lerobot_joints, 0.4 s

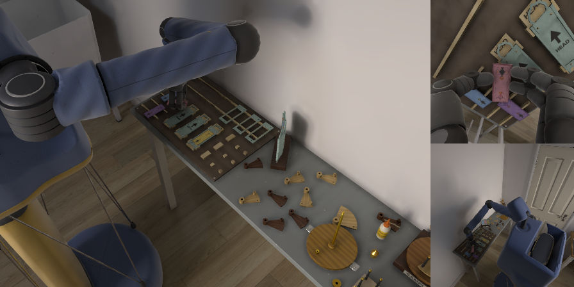R joints 87 8 -112 103 -69 -9 -40, 615 111 842, 1 -1 -100, -72 -69 -1, 28, tips 0 -27 159, 15 24 161, -15 24 161. Torso joints 795. Base. Camera 58 -1063 2033, 34 56 -75, 82 -57 -5
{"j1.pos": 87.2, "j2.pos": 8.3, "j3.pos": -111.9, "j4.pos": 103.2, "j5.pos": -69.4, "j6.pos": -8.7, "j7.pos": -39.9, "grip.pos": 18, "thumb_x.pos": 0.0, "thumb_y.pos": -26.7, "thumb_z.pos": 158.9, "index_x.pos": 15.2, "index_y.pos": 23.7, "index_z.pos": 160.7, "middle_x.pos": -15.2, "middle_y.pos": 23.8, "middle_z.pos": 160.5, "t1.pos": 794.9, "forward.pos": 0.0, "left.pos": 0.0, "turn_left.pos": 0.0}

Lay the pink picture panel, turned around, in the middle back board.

{"j1.pos": 86.2, "j2.pos": 11.7, "j3.pos": -110.6, "j4.pos": 106.7, "j5.pos": -71.1, "j6.pos": -10.3, "j7.pos": -8.7, "grip.pos": 9, "thumb_x.pos": 0.0, "thumb_y.pos": -24.0, "thumb_z.pos": 157.3, "index_x.pos": 15.2, "index_y.pos": 21.5, "index_z.pos": 159.8, "middle_x.pos": -15.2, "middle_y.pos": 21.0, "middle_z.pos": 159.4, "t1.pos": 794.5, "forward.pos": 0.0, "left.pos": 0.0, "turn_left.pos": 0.0}
